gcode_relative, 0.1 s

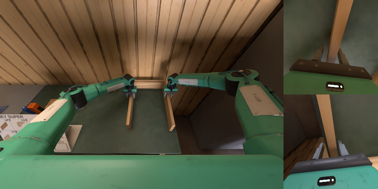R 688 -242 883, 0 0 -100, 2 100 0, 48. L 688 98 876, 0 1 -100, -2 -100 -1, 48. Base. Head 0 50. Camera 135 -1 1573, 64 0 -77, 0 -100 0

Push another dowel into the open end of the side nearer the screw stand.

T1 G91 G1 X0.2 Y0.0 Z14.4
T2 G91 G1 X0.1 Y-0.2 Z14.7
